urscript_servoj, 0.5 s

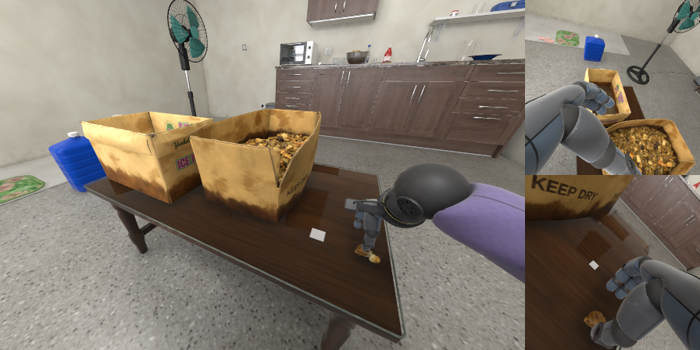R joints 59 11 -57 85 7 -72 51, 647 -39 53, -3 1 -100, 99 10 -3, 49, tips 17 7 105, 26 72 107, 7 72 107. L joints 24 127 54 121 -77 99 -14, 509 320 652, 79 -23 -57, 1 -93 37, 83, tips 17 11 104, 26 -92 107, 7 -92 107. Torso joints 41. Camera 296 41 357, 78 39 -48, 44 -90 0
servoj([1.0286, 0.1890, -0.9917, 1.4780, 0.1171, -1.2507, 0.8954]) # right
rq_move(102) # right
set_thumb([0.017, 0.007, 0.105]) # right
set_index([0.026, 0.072, 0.107]) # right
set_middle([0.007, 0.072, 0.107]) # right
servoj([0.4253, 2.2140, 0.9510, 2.1148, -1.3504, 1.7357, -0.2390]) # left
rq_move(0) # left
set_thumb([0.017, 0.011, 0.104]) # left
set_index([0.026, -0.092, 0.107]) # left
set_middle([0.007, -0.092, 0.107]) # left
set_torso([0.041])

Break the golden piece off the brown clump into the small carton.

servoj([1.0247, 0.1923, -0.9959, 1.4401, 0.1263, -1.1998, 0.8717]) # right
set_thumb([0.017, 0.008, 0.105]) # right
set_index([0.026, 0.072, 0.106]) # right
set_middle([0.007, 0.072, 0.106]) # right
